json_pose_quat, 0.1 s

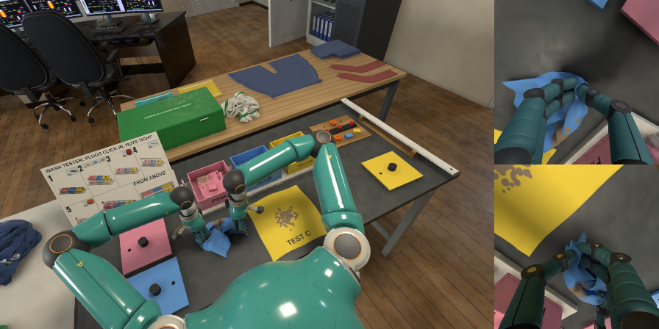R 382 -56 61, -1 0 -100, -78 63 1, 1, tips 0 -9 143, 12 9 145, -12 9 145. L 429 100 29, -1 0 -100, 88 47 -1, 0, tips 0 9 144, 12 -8 145, -12 -9 145. Base. Camera -85 67 850, 66 -24 -71, -42 -90 -9
{"right": {"position": [0.382, -0.056, 0.061], "rotation": [0.003, 0.432, -0.902, -0.003], "gripper": 0.001, "thumb": [0.000, -0.009, 0.143], "index": [0.012, 0.009, 0.145], "middle": [-0.012, 0.009, 0.145]}, "left": {"position": [0.429, 0.100, 0.029], "rotation": [0.002, -0.515, -0.857, 0.002], "gripper": 0.000, "thumb": [0.000, 0.009, 0.144], "index": [0.012, -0.008, 0.145], "middle": [-0.012, -0.009, 0.145]}, "base": [0.000, 0.000, 0.000]}

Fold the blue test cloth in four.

{"right": {"position": [0.384, -0.054, 0.074], "rotation": [0.003, 0.448, -0.894, -0.003], "gripper": 0.000, "thumb": [0.000, -0.003, 0.141], "index": [0.012, 0.005, 0.144], "middle": [-0.012, 0.005, 0.143]}, "left": {"position": [0.426, 0.104, 0.046], "rotation": [0.002, -0.538, -0.843, 0.002], "thumb": [0.000, 0.002, 0.141], "index": [0.012, -0.003, 0.143], "middle": [-0.012, -0.005, 0.144]}}
